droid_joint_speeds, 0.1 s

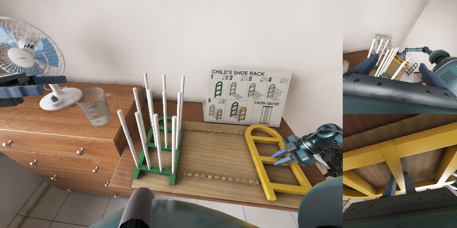R joints -12 86 -23 79 -56 56 79, 326 -522 31, 13 40 -91, -95 30 0, 22. L joints 37 39 2 93 -57 89 -33, 463 224 409, 6 -100 -7, -95 -8 29, 110. Torso joints 488. Base. Camera 111 -16 582, 73 -14 -67, -19 -98 0

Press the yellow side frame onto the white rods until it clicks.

[-0.05, 0.49, -0.06, 0.54, 0.30, -0.26, 0.28, 1.00, 0.01, 0.00, -0.01, 0.00, -0.01, 0.00, 0.00, 0.00, 0.000, 0.000, 0.000, 0.00]
